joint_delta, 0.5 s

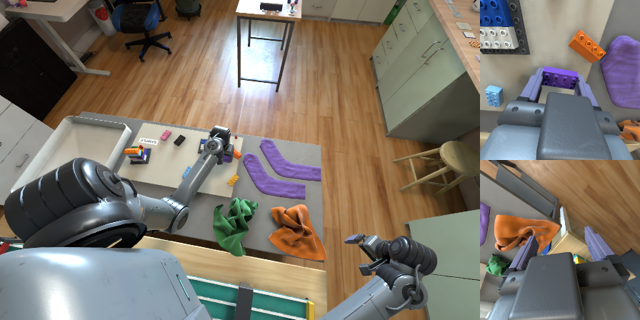R joints 20 -7 8 87 -31 -108 25, 530 -210 194, 0 0 -100, 0 -100 0, 94. L joints 2 1 28 88 8 -89 2, 390 445 60, 0 0 -100, 62 -79 0, 62. Torso joints 558. Base. Head 53 64. Camera 197 50 910, 26 35 -90, 80 -60 0

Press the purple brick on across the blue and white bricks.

L515516505490598486619487 B500500500
